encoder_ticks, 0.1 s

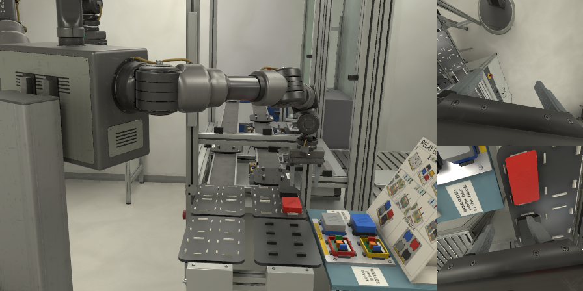R joints 88 28 -112 46 -72 15 81, 648 -396 81, 0 0 -100, -49 87 0, 69. L joints -19 142 49 126 -67 47 168, 376 293 437, 0 0 -100, 0 100 0, 110. Torso joints 936. Base. Camera -732 -928 598, 82 51 -26, 54 -84 2
3053,2366,777,2570,1224,2215,2968,69,1831,3666,2611,3486,1281,2588,3964,110,936,0,0,2048

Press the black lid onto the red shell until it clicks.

3046,2300,776,2513,1216,2228,2979,69,1831,3666,2611,3487,1282,2588,3965,110,936,0,0,2048
